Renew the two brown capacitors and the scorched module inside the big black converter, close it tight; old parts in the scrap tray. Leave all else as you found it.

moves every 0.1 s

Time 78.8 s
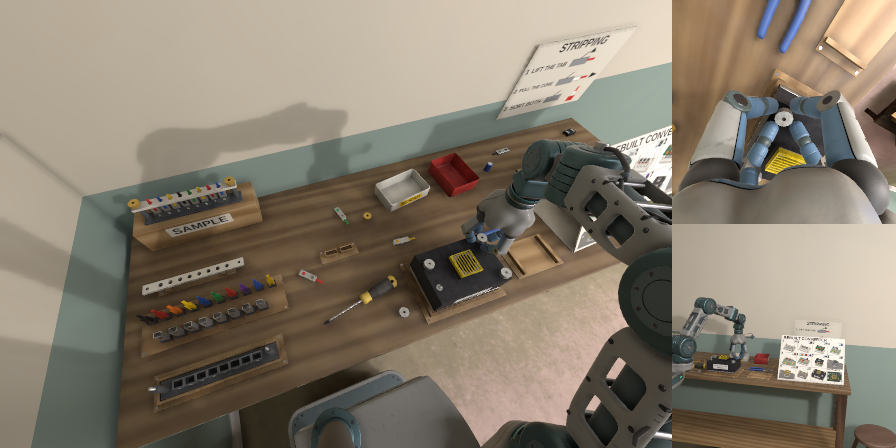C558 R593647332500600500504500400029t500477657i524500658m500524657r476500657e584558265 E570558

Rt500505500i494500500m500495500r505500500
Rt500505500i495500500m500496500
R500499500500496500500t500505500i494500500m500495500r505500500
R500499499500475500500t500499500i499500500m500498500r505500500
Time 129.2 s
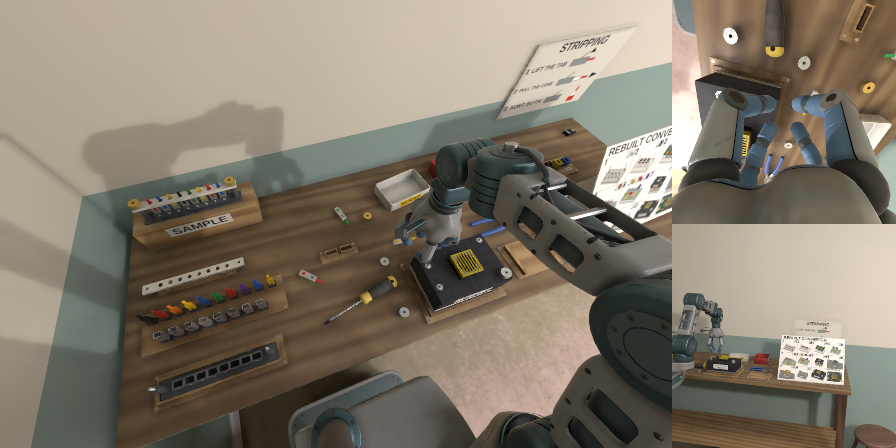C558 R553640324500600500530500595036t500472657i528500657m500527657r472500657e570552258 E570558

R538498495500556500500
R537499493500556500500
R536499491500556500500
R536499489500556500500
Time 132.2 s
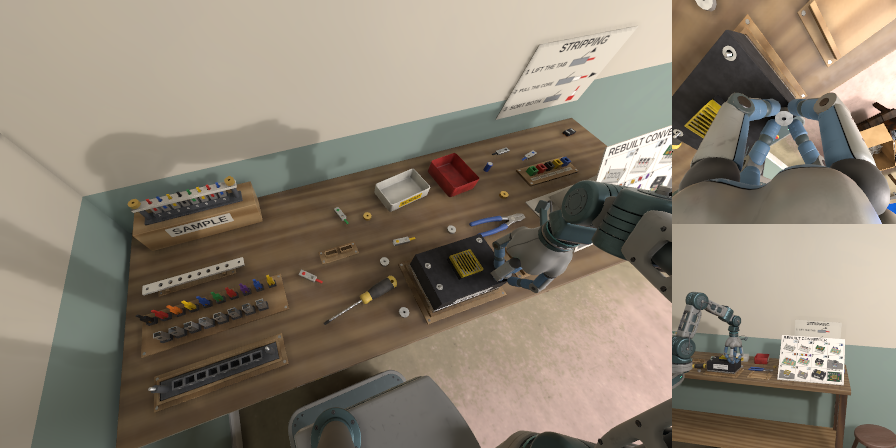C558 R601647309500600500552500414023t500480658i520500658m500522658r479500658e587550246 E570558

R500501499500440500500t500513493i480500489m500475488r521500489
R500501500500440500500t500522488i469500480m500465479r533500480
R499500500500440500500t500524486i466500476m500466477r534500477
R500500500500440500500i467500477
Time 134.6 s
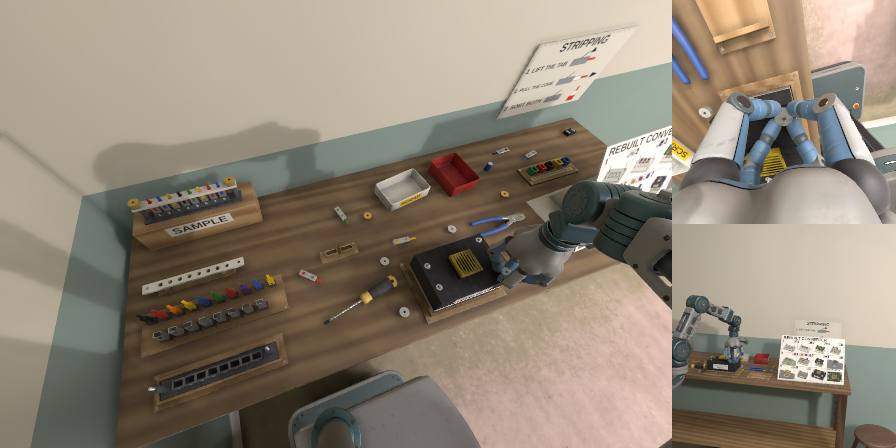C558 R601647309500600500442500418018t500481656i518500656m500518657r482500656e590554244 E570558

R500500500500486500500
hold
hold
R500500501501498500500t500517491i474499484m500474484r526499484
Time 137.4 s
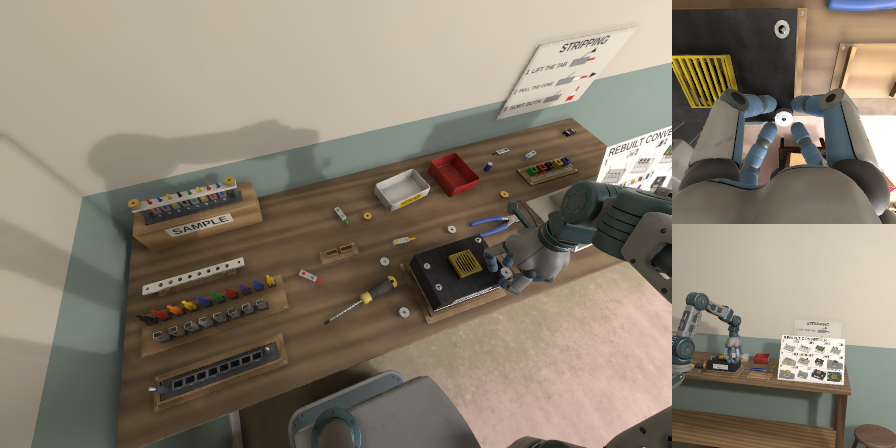C558 R601647309500600500584500446036t500473658i527500657m500527657r472500657e587550246 E570558

R501500499500563500500
R500500500500563500500
R500500500500558500500
R500500500500537499500
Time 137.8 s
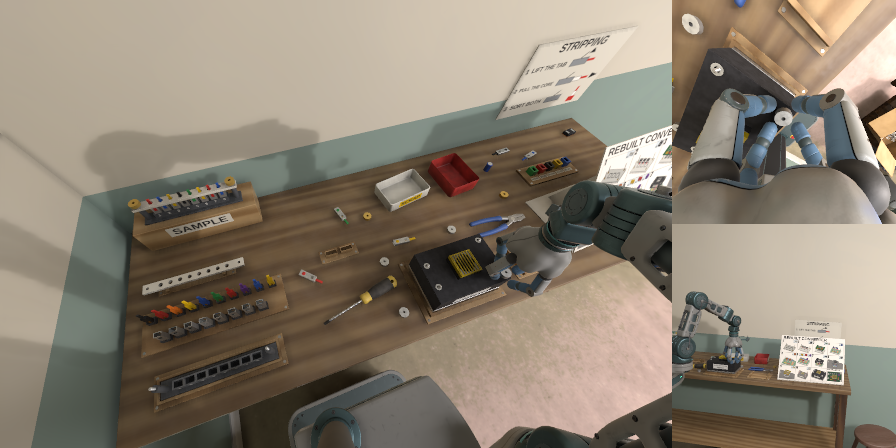C558 R601647309500600500512500401036t500473658i527500657m500527657r472500657e586549247 E570558

R500500500500515499500
hold
hold
R500501500500501500500t500505500i496500500m500496500r504500500
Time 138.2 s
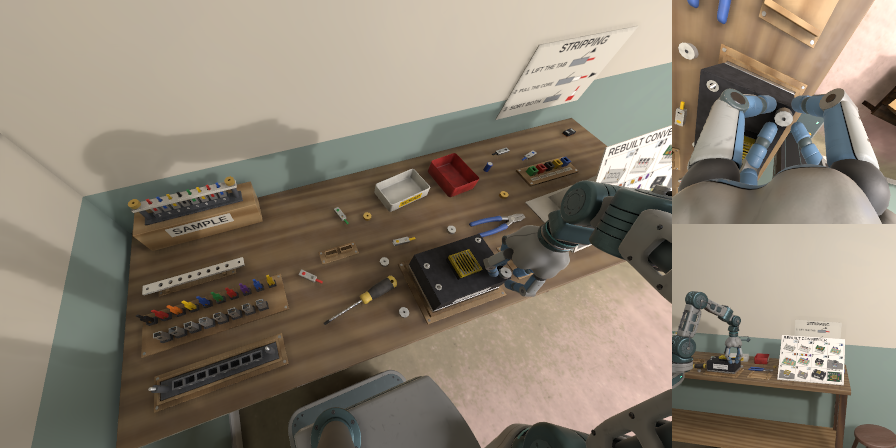C558 R601647309501600500498500400036t500473658i527500657m500527657r472500657e585549247 E570558

R500501500500503500500
R500501499t500505500i496500500m500496500
Rt500505500i496500500m500496500r504500500
Rt500505500i496500500m500496500r504500500
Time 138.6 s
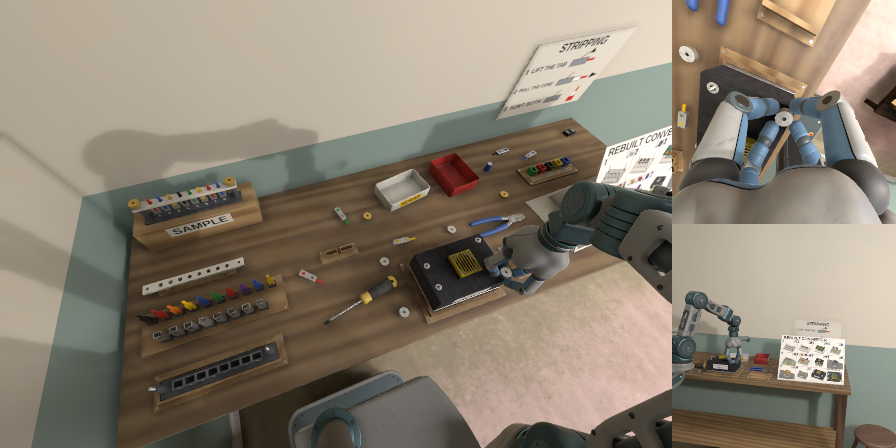C558 R601647309501600501495501400026t500479658i523500657m500523657r477500657e585549247 E570558

R500501499499496500500t500505500i496500500m500496500r504500500
R500501499499475500500t500500499i496500500m500496500r504500500
R500501499499452500500t500499499i498500500m500501500r499500500e506504498
R500501499499440500500t500510495i488500494m500486493r513500494
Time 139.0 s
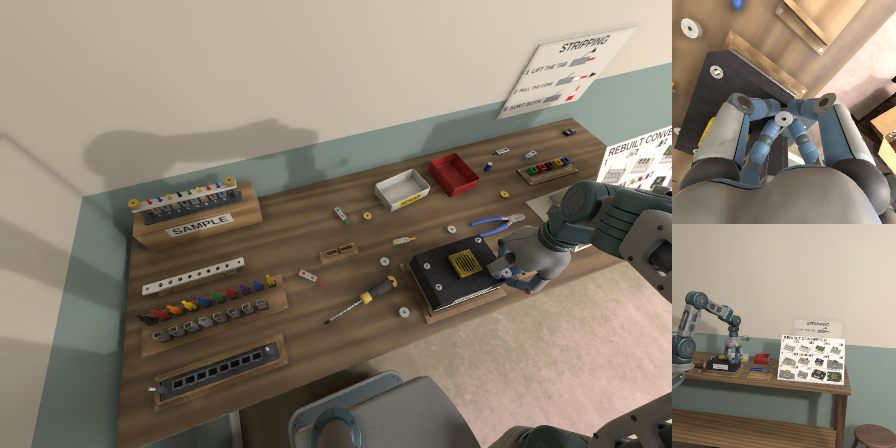C558 R601647309501600500528500404023t500479657i520500658m500521658r479500658e586549246 E570558

R500501499500437501500t500520490i475500485m500474485r525500485
R500501500500437501500t500527485i466500477m500466477r535500477
R500500499500437500500t500525486
R501500499500437500500t500524486i468500478
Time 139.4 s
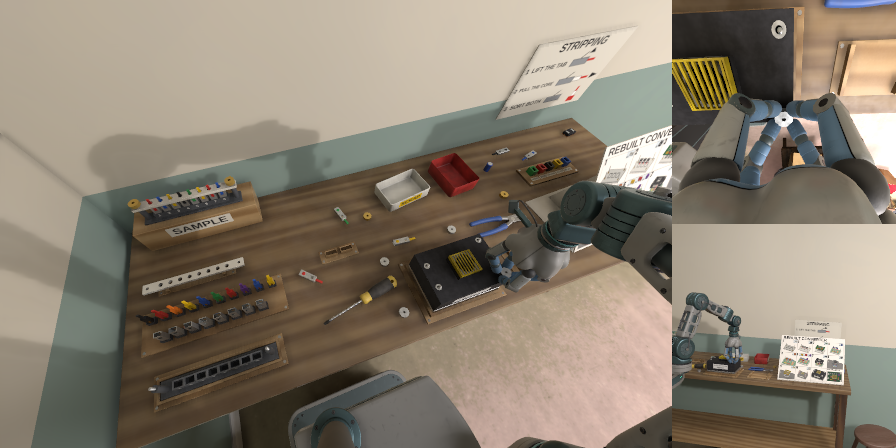C558 R601647309500600500593500463018t500482657i518500656m500519656r481500656e587550246 E570558

R501500499500437500500
R501500499500438500500
R501500499500438500500
R501500500500438500500
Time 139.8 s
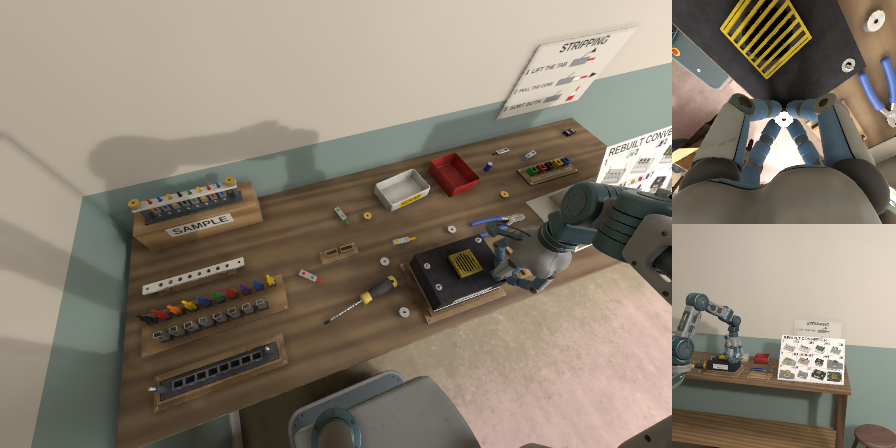C558 R601647309500600500587500549018t500482657i518500656m500519656r481500656e588551245 E570558

R501500500500438500500
R501500500500438500500
R501500500500437500500
R501500500500437500500
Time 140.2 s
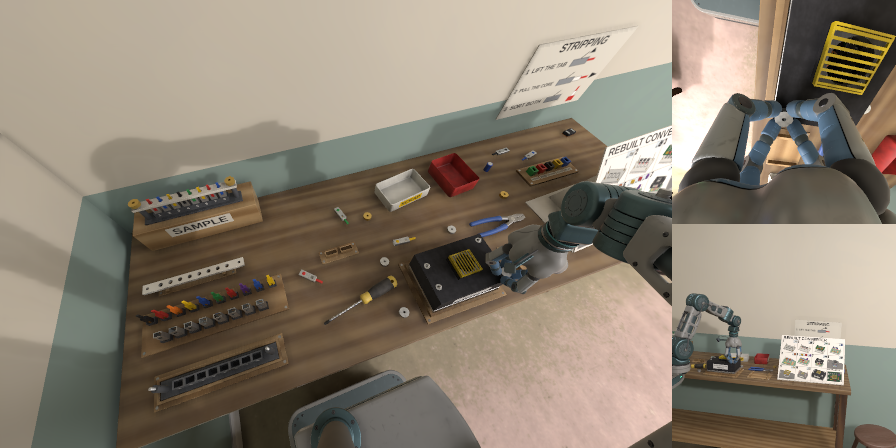C558 R601647309499600500516500599018t500482657i518500656m500519656r481500656e589552245 E570558

R501500500500438500500
R501500500500438500500
R501500500500437500500
R501500500501437500500
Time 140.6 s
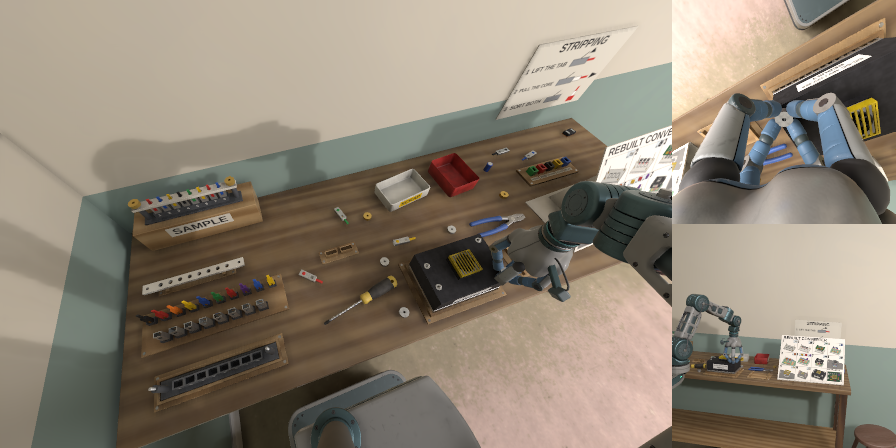C558 R601647309499600499432500574018t500482657i518500656m500519656r481500656e589552245 E570558

R501500500501438500500
R500500500500438499500
R500500501500437499500e501505498
R500500500500437500500
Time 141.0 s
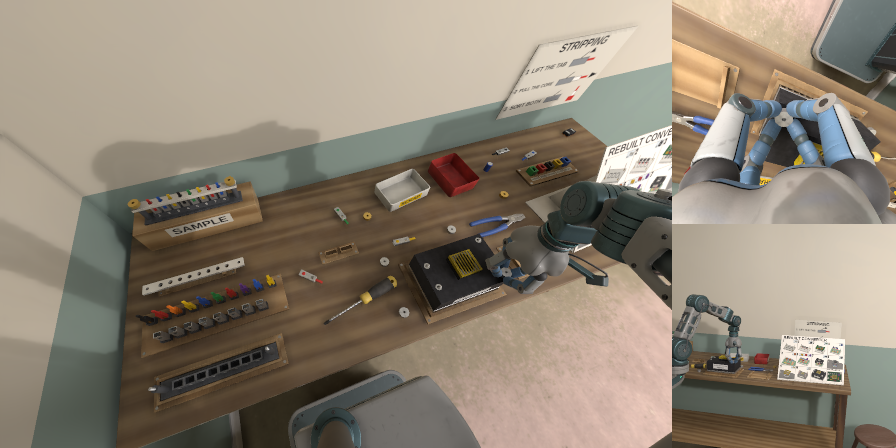C558 R601647309500600499400500493018t500482657i518500656m500519656r481500656e590553244 E570558

R500500500500437500500
R500501501500438500500
R500500500500442500500
R500500500500462500500
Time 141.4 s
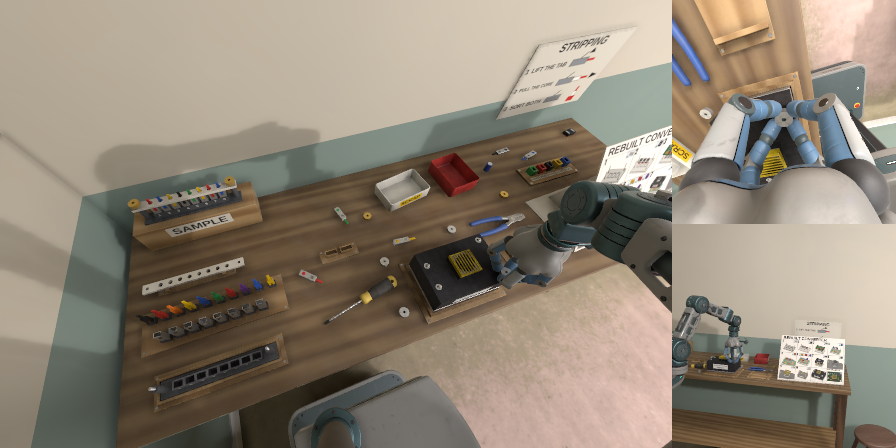C558 R601647309500600500441500419018t500482657i518500656m500519656r481500656e590554244 E570558

R500500500500485500500
hold
hold
R500500500500498500500t500518491i475499485m500474485r526499485
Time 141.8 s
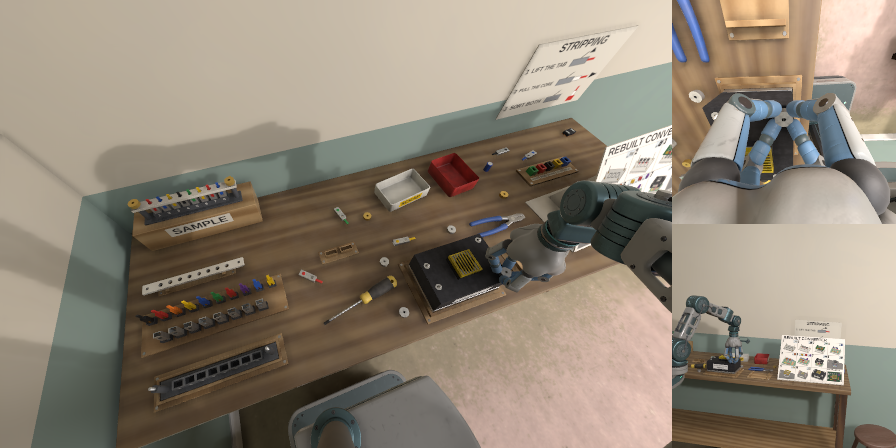C558 R601647309500600500453500412018t500482657i518500656m500519656r481500656e590554244 E570558

R500500500500501500500t500506498i491500496m500491496r509500496
R500500500500522500500t500499500i501500500m500501500r499500500
R500500500500547500500t500497500i503500500m500503500r497500500
R500501500500560500500t500495500i505500500m500505500r495500500
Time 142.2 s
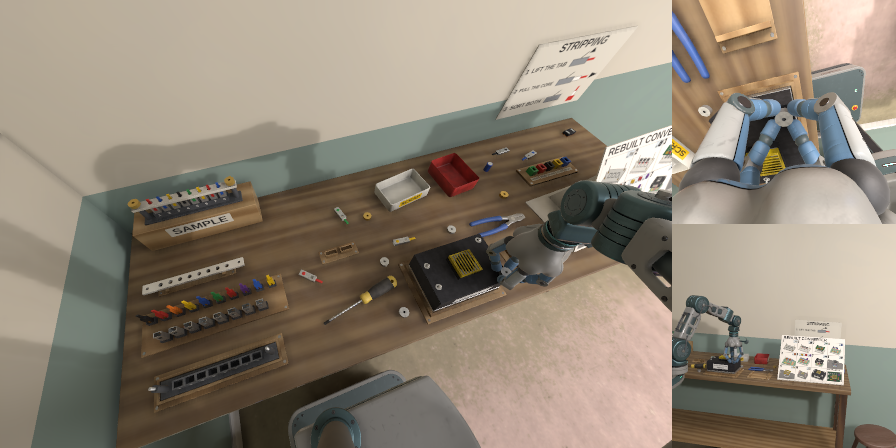C558 R601647309500600500428500430023t500480657i520500657m500521657r479500657e590554244 E570558

R500501500500562500500t500492500i507500500m500507500r493500500
R500500500500562500500r495500500
R500500500500563500500r496500500
R500500500500563500500t500499500
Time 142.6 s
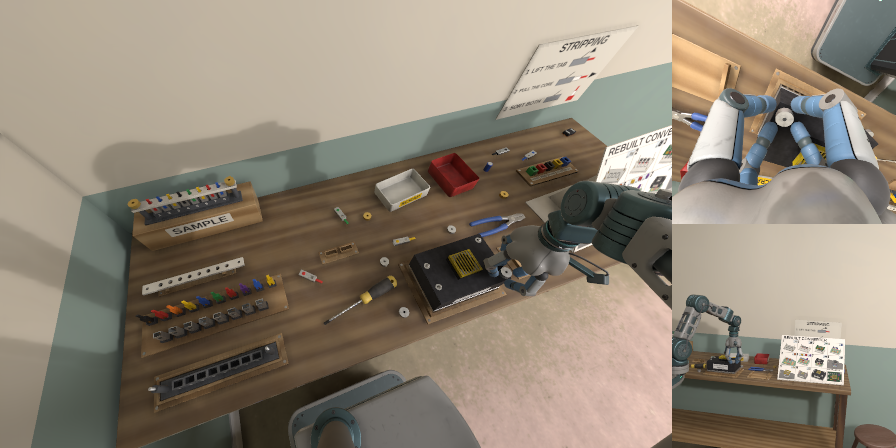C558 R601647309500600500401500512036t500472657i527500657m500527657r473500657e589553244 E570558

R500500500500562500500
R500500500500562500500m500500501
R500500499500563500500e501501499
R500500500500563500500
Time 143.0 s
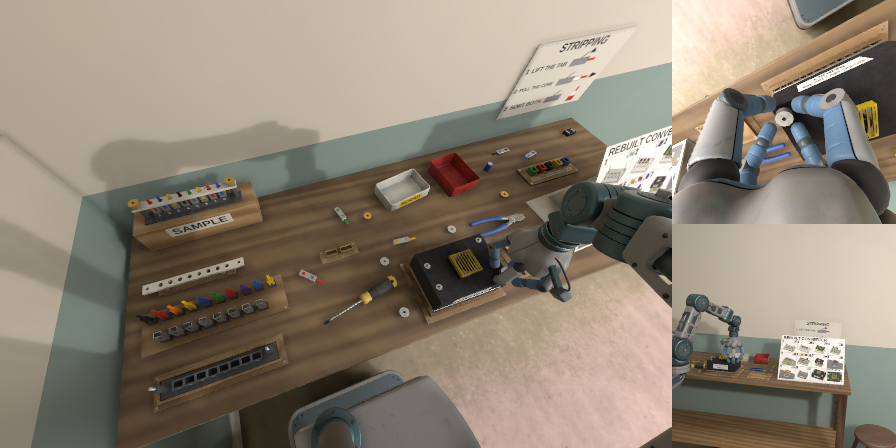C558 R601647309500600500448500585037t500472657i527500657m500528657r472500657e589552244 E570558

R501500500500562500500r500500501
R500501500500562500500
R500501500500562500500
R501500499500563501500r501500500
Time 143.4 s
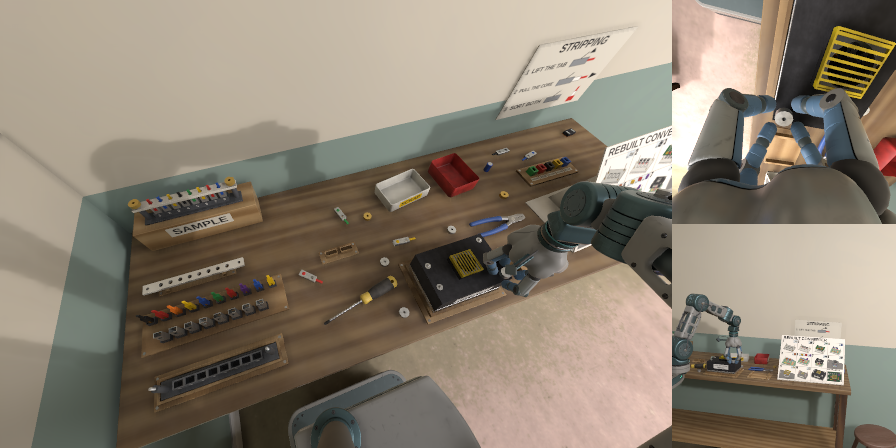C558 R601647309500600500534500594036t500472657i527500657m500527657r472500658e589552245 E570558

R501500500500563501500
R500500500500562500500
R500500500500562500500
R500500500500562500500
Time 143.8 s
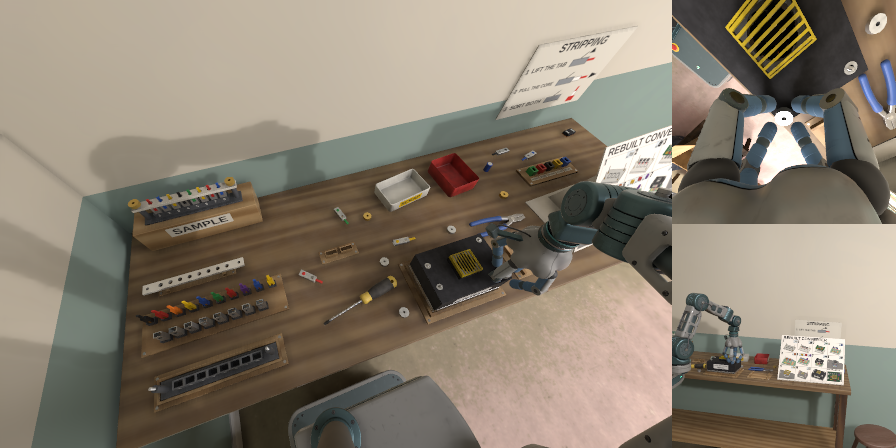C558 R601647309500600500595500532036t500472657i527500657m500528658r472500658e588551245 E570558

R500500500500563500500
R499500500500563500500
R500500500500562500500
R501500500500562500500e499500500
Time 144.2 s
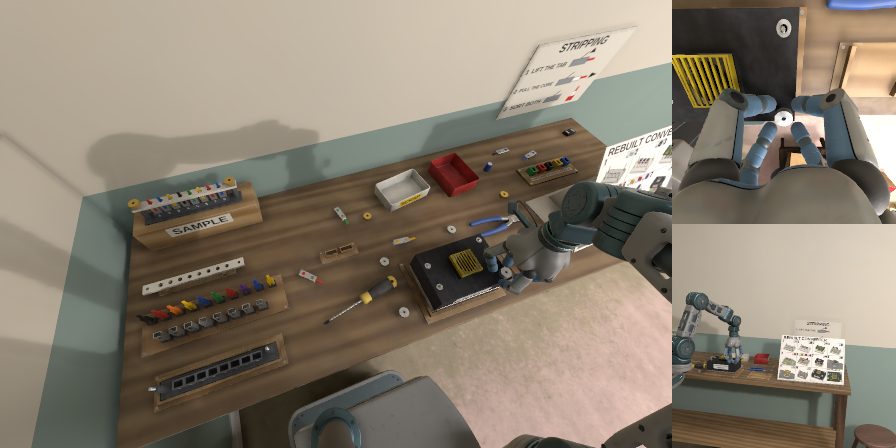C558 R601647309500600500584500445036t500472657i527500657m500528658r472500658e587550246 E570558

R500500501500562500500
R498501501500562499500
R499500500500558499500
R500500500500538500500
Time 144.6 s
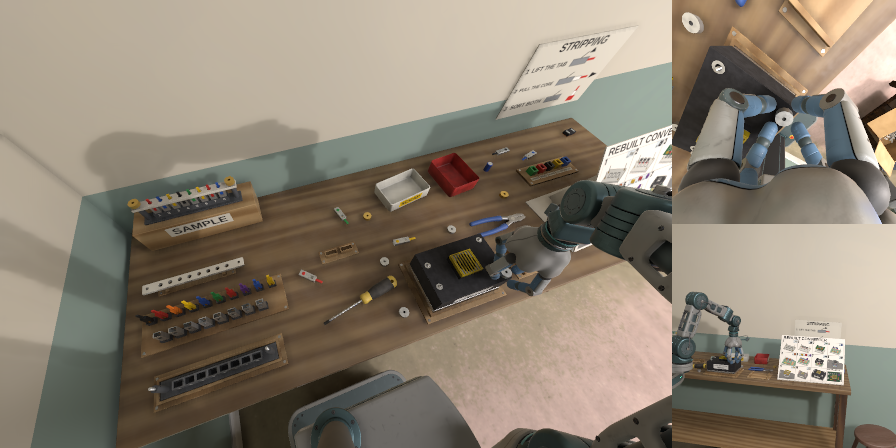C558 R601647309500600500512500401036t500473657i527500657m500528658r473500657e586549246 E570558

R500500500500515500500
R501500499
R500500500500500500500
Rr499500500
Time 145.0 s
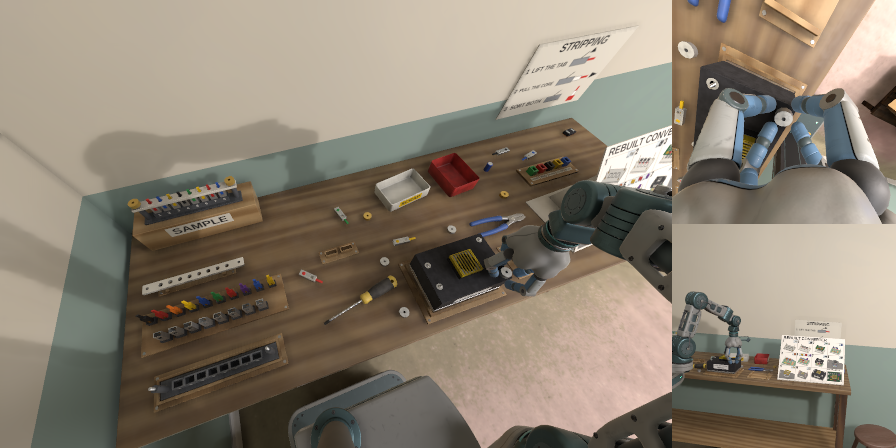C558 R601647309500600500498500400036t500473657i527500657m500528658r473500657e585549247 E570558

R500500500
R500500500500501500500t500504500i496500500m500494499r504500500
R501500499500503500500
R501500500500503500500t500504500
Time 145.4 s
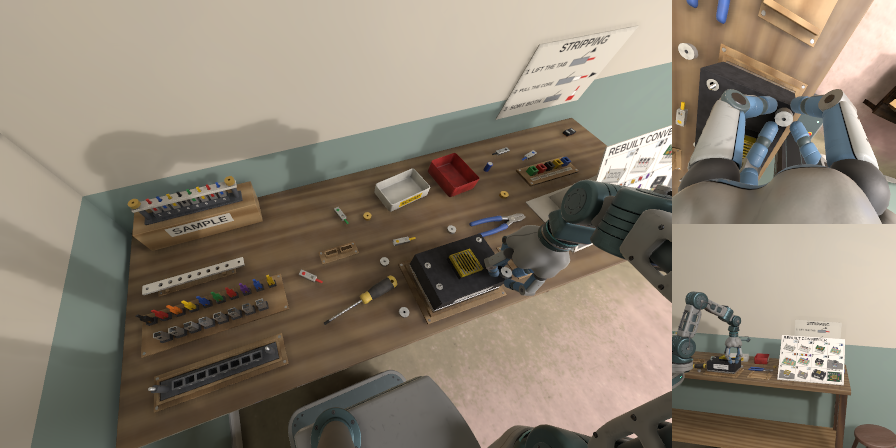C558 R601647309500600500496500400030t500475657i525500657m500524657r475500657e585549247 E570558

R500500500t500504500i496500500m500496500r505500500
Rt500504500m500496500
Rt500504500i496500500r505500500
R500500500500487500500t500502500i496500501m500501500r499500500
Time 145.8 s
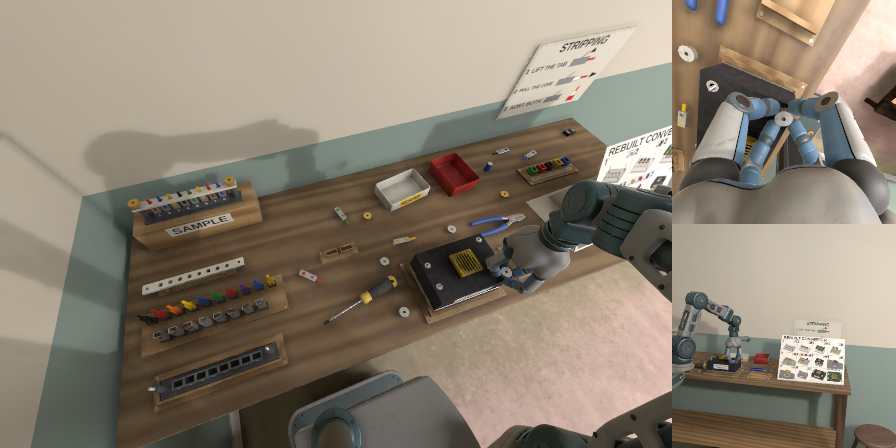C558 R601647309500600500495500400023t500479657i521500657m500521657r478500658e585549247 E570558

R500500500500463500500t500499500r499500500
R500501499500445500500t500505497i494500496m500491496r509500496
R500500499500438500500t500514492i481500488m500477488r523500488
R500500500500437500500t500523487i469500478m500467479r534500479
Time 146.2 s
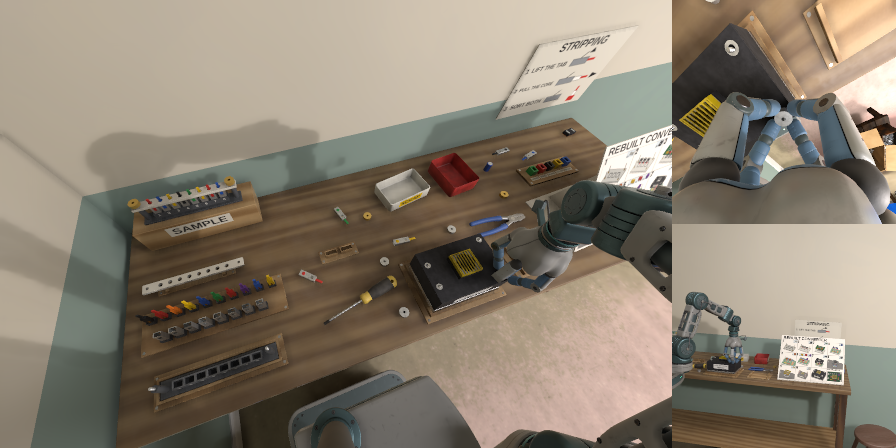C558 R601647309500600500549500413021t500480657i519500657m500519657r480500657e586550246 E570558

R500500500500437500500t500523487i467500478m500467478r534500478
R500499500500437500500
R501499500500438500500m500467478r533500478
R501499499500438500500
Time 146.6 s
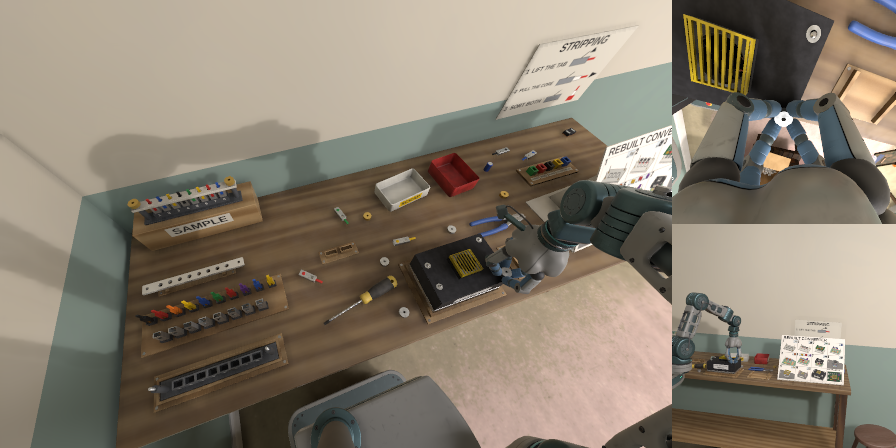C558 R601647309500600500600500495018t500481656i518500656m500518656r481500657e587550246 E570558

R501499499501438500500
R500499499500437501500
R500499499500437500500e505505497
R501499500500438500500
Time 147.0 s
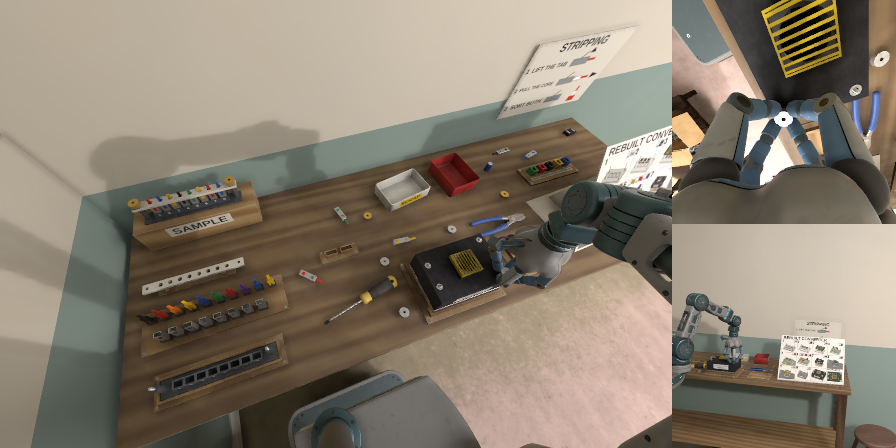C558 R601647309500600500566500575018t500481656i518500656m500518656r481500657e588551244 E570558

R501499499500438500500
R501499500500438500500
R500499500500437500500
R501499500500437500500
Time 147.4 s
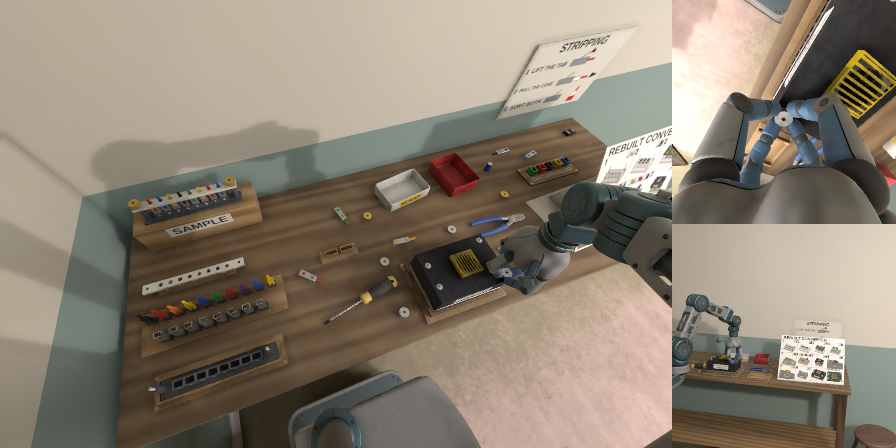C558 R601647309500600500482500598018t500481656i518500656m500518656r481500657e589553244 E570558

R501499500500438500500
R501499500500438500500
R500500500500437500500
R500500500500437500500i469499479m501467477r533499477
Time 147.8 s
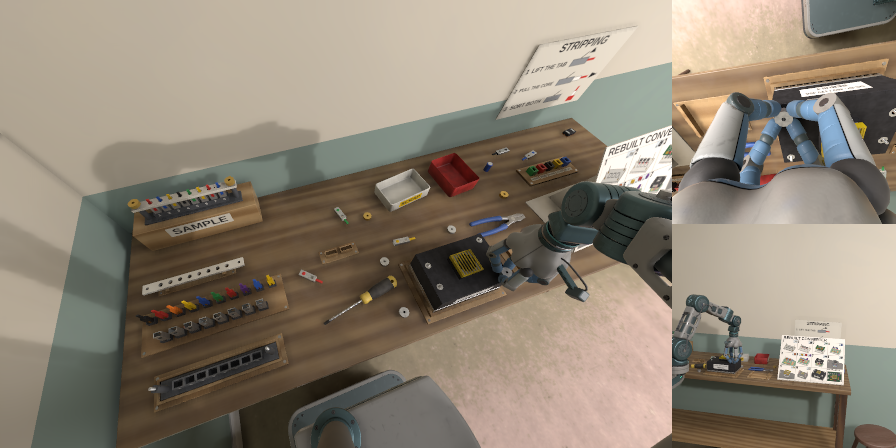C558 R601647309500600500412500547018t500481656i518500656m500518656r482500657e590553244 E570558

R500499500500438500500i469499479m501467477r533499477
R500499500500438500500i469499479m501467477r533499477
R500500500500437500500i469499479m501467477r533499477
R500500500500437499500i469499479m502467477r533499477
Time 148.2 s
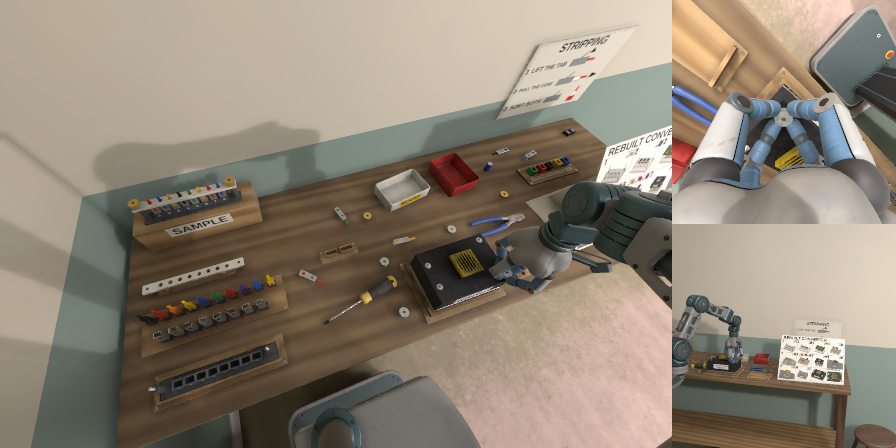C558 R601647309500600500404499471018t500481656i518500656m500518656r482500656e590554244 E570558

R500499501500437499500i469499479m502467477r533499477
R500500501500451500500i469499479m502467477r533499477
R500500501500475500500i469499479m502467477r533499477
R500500500501493500500i469499480m502467477r533499478
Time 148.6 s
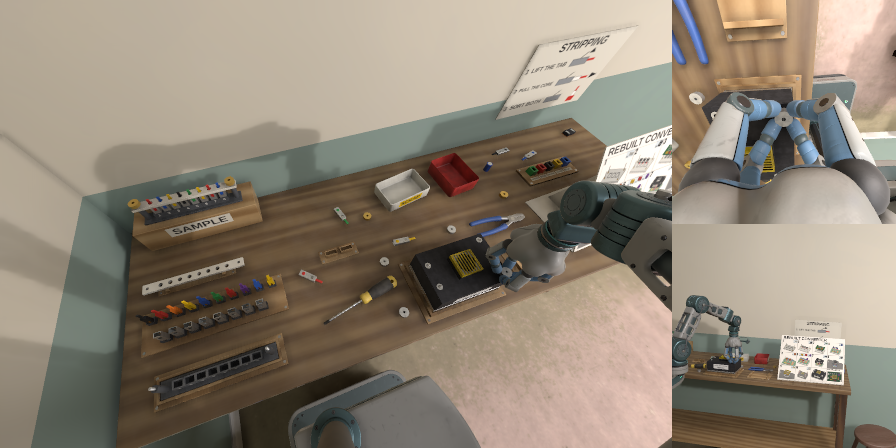C558 R601647309500600499452500412018t500481656i518500656m500518656r482500656e590554244 E570558

Ri469499480m502467477r533499478
Ri469499480m502467477r533499478
Rt500517491i476499486m502474484r526499484
R500499501500498500500t500506498i491500496m501491496r509500496
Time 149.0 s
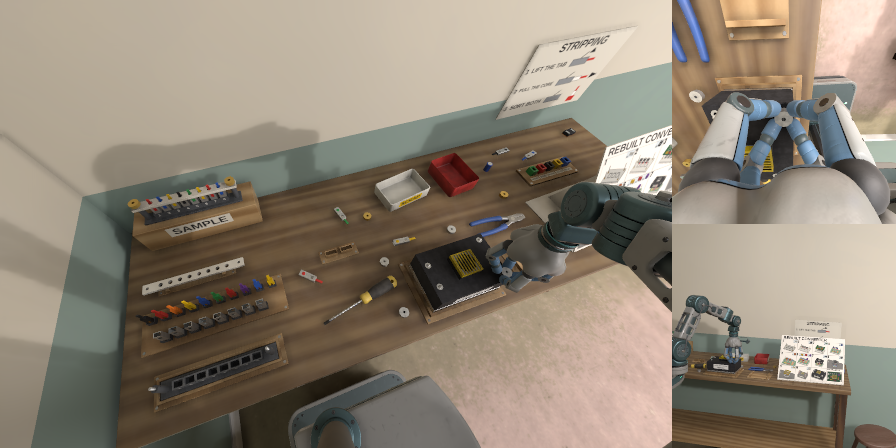C558 R601647309500600500453500412018t500481656i518500656m500518656r481500656e590554243 E570558

R500499501500501500500t500499500i501500500m500501500r499500500
R500500500500522500500t500497500i503500500m500503500r497500500
R500500500500546500500t500495500i505500500m500504500r495500500
R500500500500560500500t500493500i506500500m500506500r493500500e500501500
